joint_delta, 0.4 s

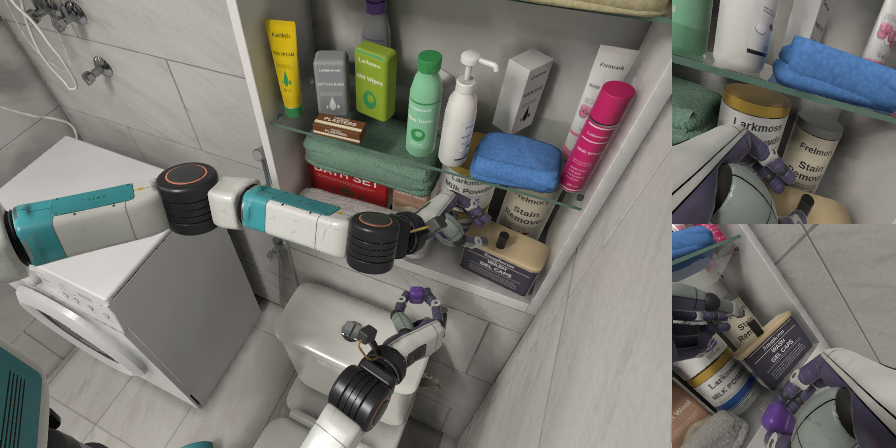R joints 40 17 -38 83 -147 29 -95, 686 23 1042, 31 91 -28, 94 -34 -5, 20, tips 14 32 122, 23 67 123, 7 69 123, -8 29 64, -17 31 57. L joints 80 12 -75 61 13 -66 137, 806 48 1152, 75 -37 -56, -48 -87 -7, 26, tips 15 -27 122, 23 -68 123, 6 -68 123, -9 -32 79, -18 -32 70. Torso joints 479. Camera 465 -319 1755, 16 61 -78, 94 -32 -6

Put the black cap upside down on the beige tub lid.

R565408503330471441493485t503528487i498485496m499486495r500499500l501500501 L474632507785504353533510t500507500i501493500m500493499r500500499l501500501
